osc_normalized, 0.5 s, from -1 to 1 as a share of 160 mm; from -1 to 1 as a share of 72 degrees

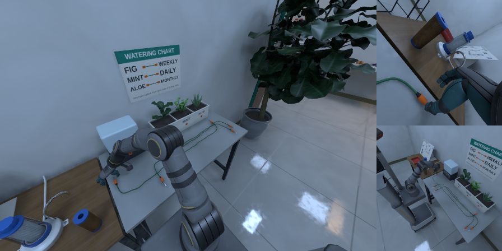R 514 192 61, 19 1 -98, 2 100 2, 50, tips 13 9 105, 18 73 106, 4 70 105. Base. Camera 5 103 689, 59 -50 -63, -65 -76 0

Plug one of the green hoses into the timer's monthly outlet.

[0.002, 0.001, -0.004, 0.000, 0.000, 0.000, 0.32, 0.000, 0.033, -0.003, 0.000, -0.049, -0.003, 0.000, -0.036, -0.003, 0.000, 0.000, 0.000]
